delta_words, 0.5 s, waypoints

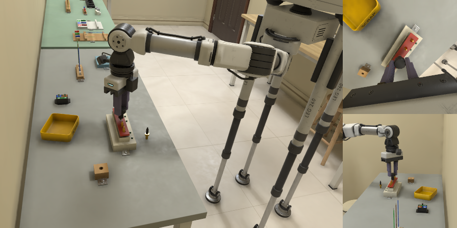R -99 489 761, 0 100 0, 42 -1 91, 28. Camera 590, 6 54 84, 99 -11 0

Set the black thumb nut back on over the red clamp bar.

R down 12 tipaway 0 close 28
